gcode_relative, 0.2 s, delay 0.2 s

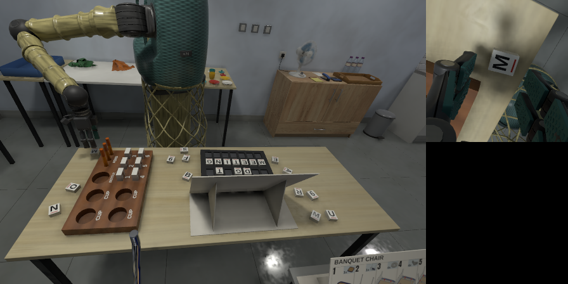R 273 -502 90, 0 1 -100, -98 19 1, 58. Base. Camera 1205 -333 705, -71 38 -59, 41 91 9

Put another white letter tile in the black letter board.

G91 G1 X-1.2 Y-0.8 Z-12.9 A0.2 B0.1 C0.6 S58.2
